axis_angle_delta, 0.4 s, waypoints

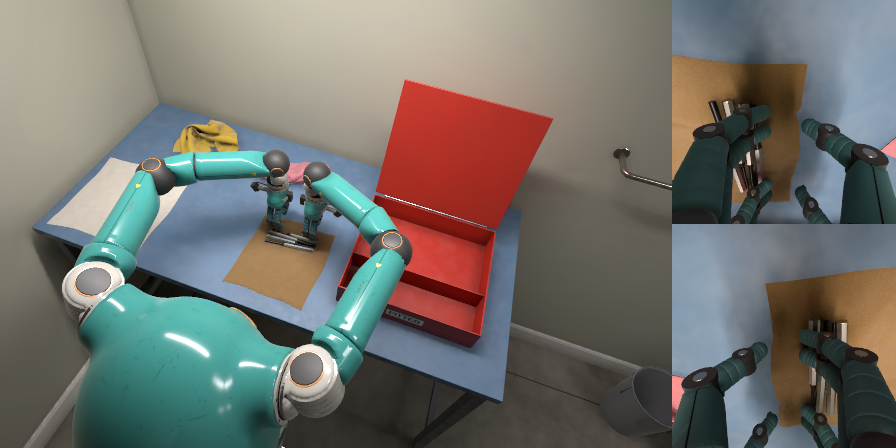R 567 -47 31, 1 0 -100, -100 -1 -1, 32, tips 0 -26 144, 12 23 147, -12 23 147. L 562 64 32, 2 -1 -100, 100 0 2, 32, tips 0 27 143, 12 -22 148, -12 -21 148. Base. Camera -148 -302 1053, 59 16 -79, 35 -94 7

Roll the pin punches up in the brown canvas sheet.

right position: 0.0 0.0 0.0; rotation: 0.07 -0.70 -0.71 0.1; gripper: 3.0; thumb: 0.0 0.3 0.2; index: 0.0 -0.1 -0.1; middle: 0.0 0.0 -0.1
left position: 0.0 0.0 0.0; rotation: 0.19 -0.96 -0.19 0.1; gripper: 3.1; thumb: 0.0 -0.1 0.0; index: 0.0 -0.1 -0.1; middle: 0.0 -0.2 -0.1
base: 0.1 0.1 0.0
